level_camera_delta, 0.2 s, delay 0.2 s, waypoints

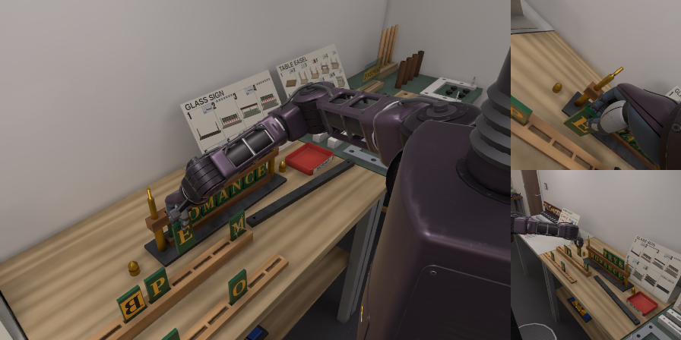R -177 569 589, 0 100 0, -74 0 68, 4, tips 13 32 105, 20 49 105, 5 49 105, -8 34 48, -18 33 44. Base. Camera 729, -1 58 82, 100 1 0

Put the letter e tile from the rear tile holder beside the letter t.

R520450600500501499496t501511496i499494498m500494497r500500500l500501500 B500500500
